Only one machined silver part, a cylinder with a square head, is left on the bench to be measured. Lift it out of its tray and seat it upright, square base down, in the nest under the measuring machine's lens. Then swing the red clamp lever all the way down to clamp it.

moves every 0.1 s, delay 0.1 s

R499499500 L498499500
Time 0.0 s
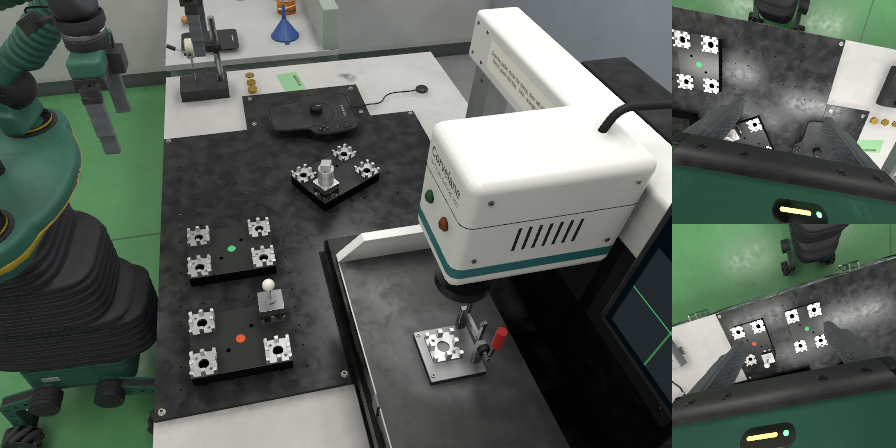C545 R407629434500600500485500599110e335591438 L422639536500600500485500599110e354610536

R501501503502502501500
R505505507504506502500
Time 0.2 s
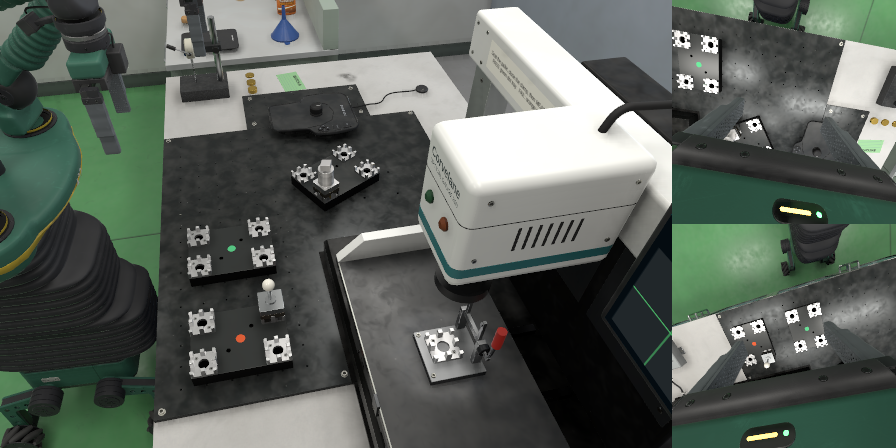C545 R407629435499600501486499599110e336592438 L422639536500600500485500599110e354610536

R509510511506510503500
R512513515509513503500
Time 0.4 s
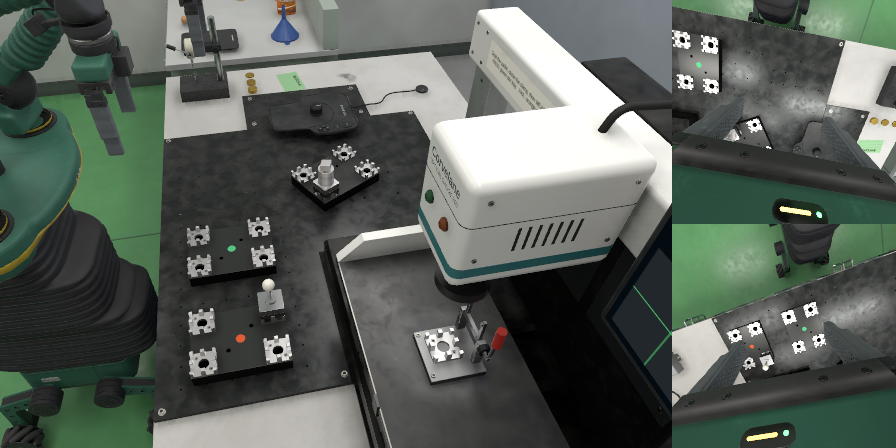C545 R409632437497600505493495600110e339592438 L422639536500600500485500599110e354609536

R514514517510515504500
R514515517510515504500
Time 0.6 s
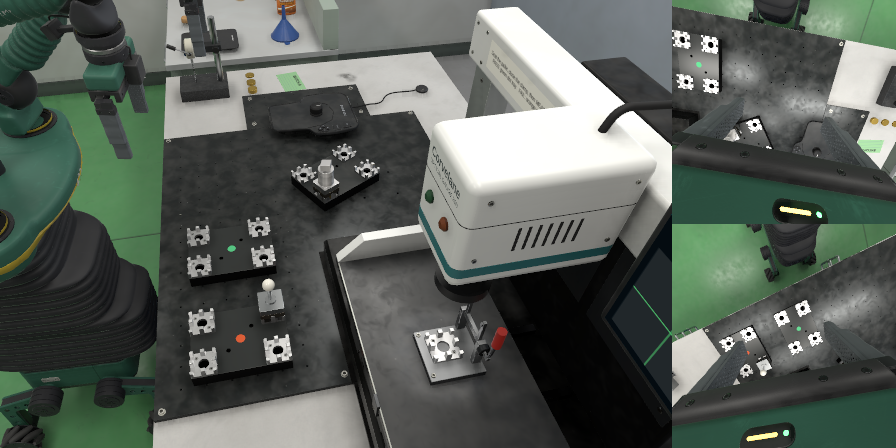C545 R413635441495599513505487599110e342594438 L422640536500600500485500599110e354609536

R514515517510515504500
R514514517510515504500
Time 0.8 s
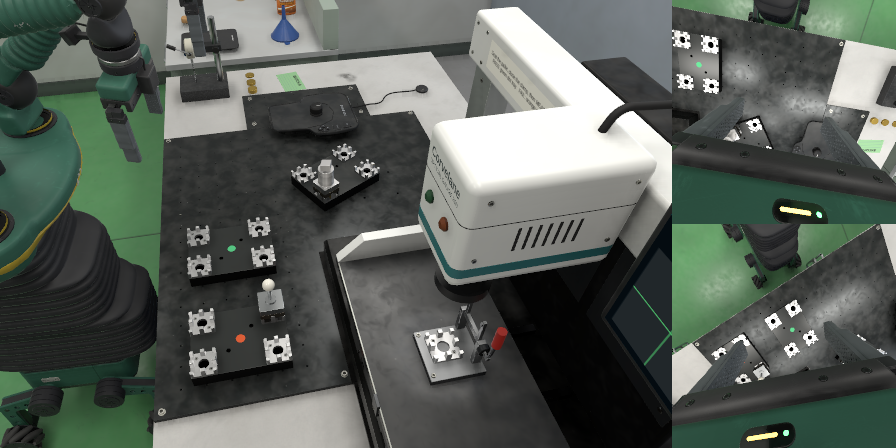C545 R416639444494598521517480597110e346595438 L422640536500600500485500599110e354609536

R515514517510515504500
R515514516511515504500
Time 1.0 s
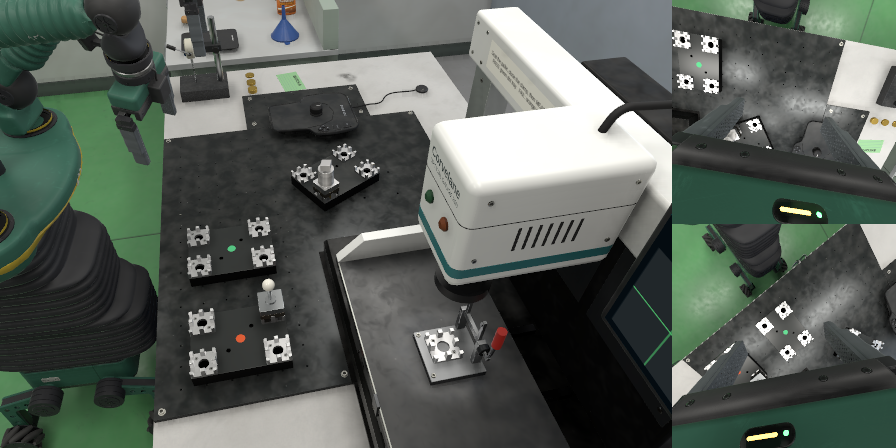C545 R420642448493596529528474592110e349596437 L422639536500600500485500599110e354609536

R515514517511515504500
R516514517510515504500
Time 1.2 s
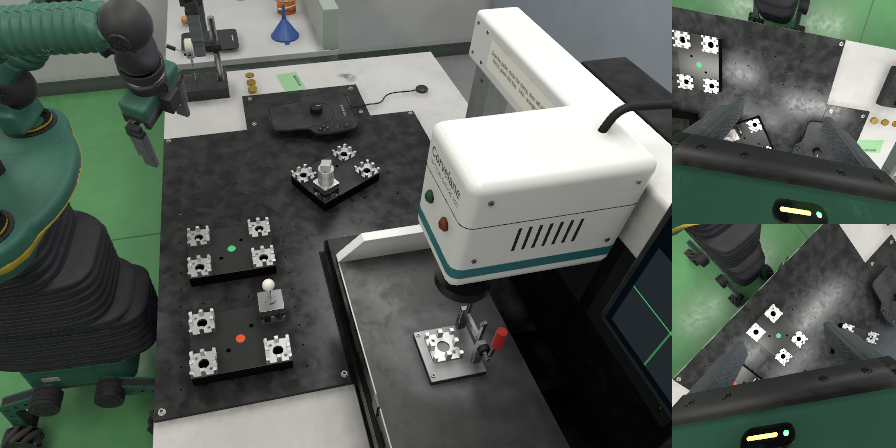C545 R423645452494593537539468586110e351598437 L422639536500600500485500599110e353609536

R515514517510515504500
R515514516510515503500
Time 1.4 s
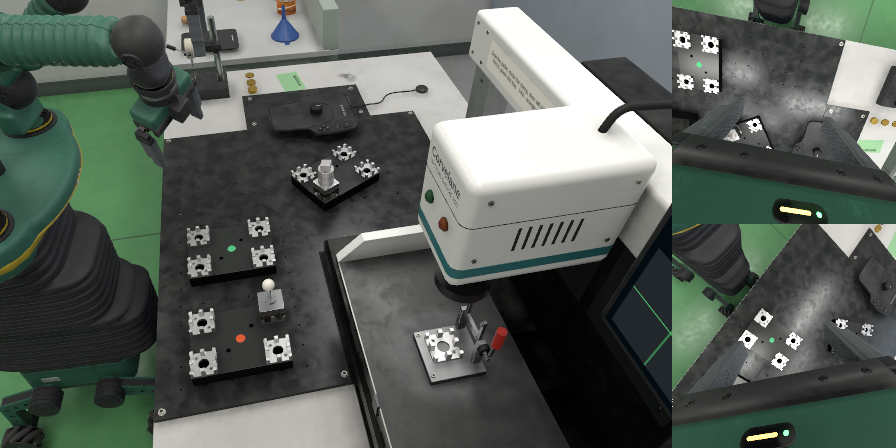C545 R427649455495590544550464579110e353599436 L422639536500600500485500599110e353609536

R516514516510516503500
R516513517510516504500
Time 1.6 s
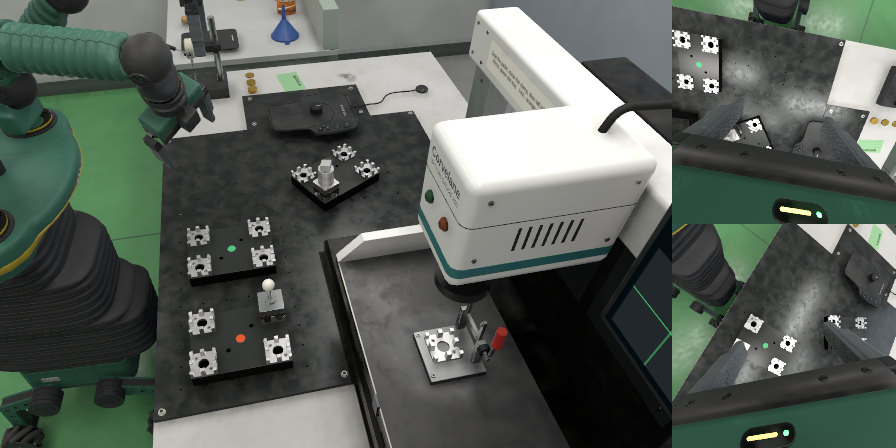C545 R431652459498586551560460569110e354599436 L422639536500600500485500599110e353609536

R516513517510515504500
R516513516510515504500
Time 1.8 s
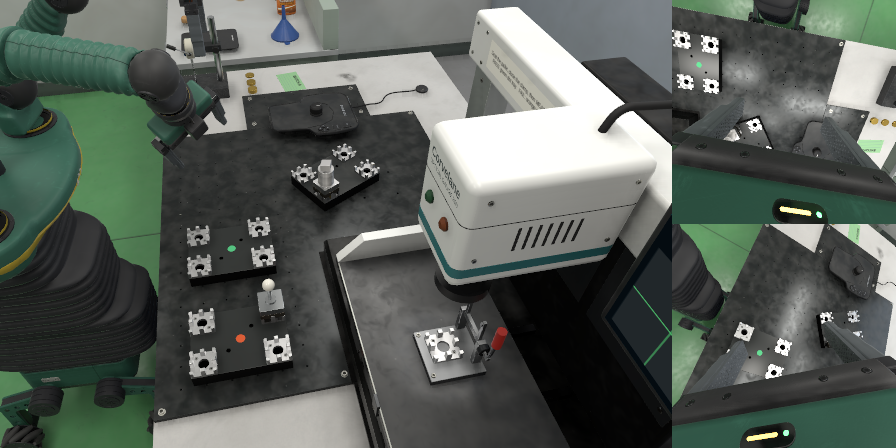C545 R434655462501582557569458559110e356600436 L422639536500600500485500599110e353609536

R516513516510515504500
R517513516510515503500
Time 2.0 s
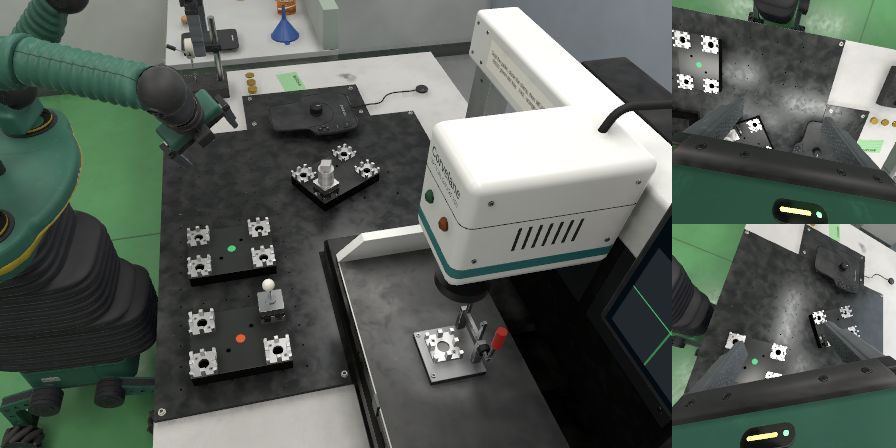C545 R438659466505577563576456548110e357601436 L422639536500600500485500599110e353609536

R517514516510515503500
R516513515510515504500
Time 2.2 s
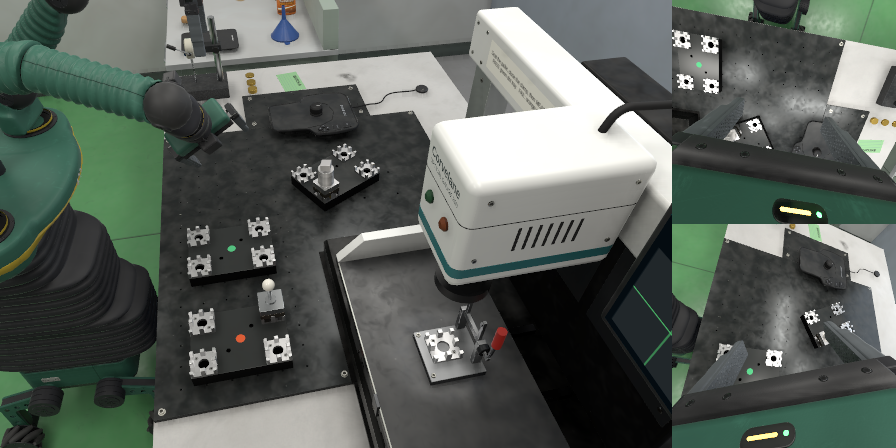C545 R442662469510573568582455535110e358602436 L422639536500600500485500599110e353609536

R517513515510516504500
R517513515510516503500
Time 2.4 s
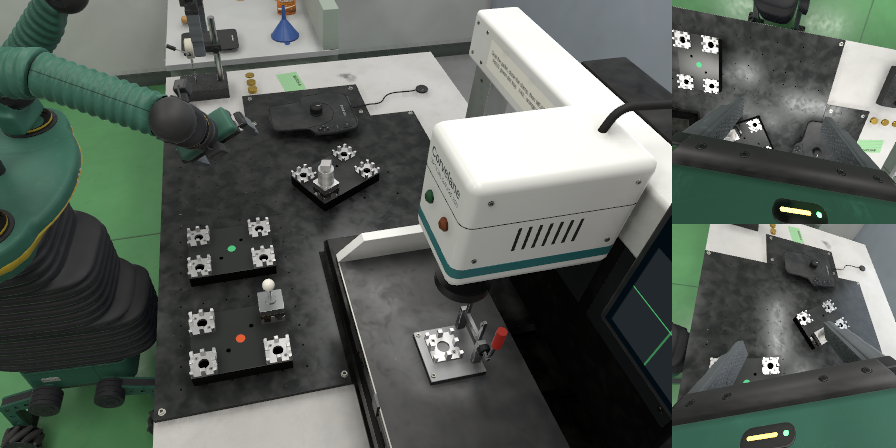C545 R446665472516568572587456522110e359603436 L422639536500600500485500599110e353609536

R516513516510515503500
R516513515510515504500
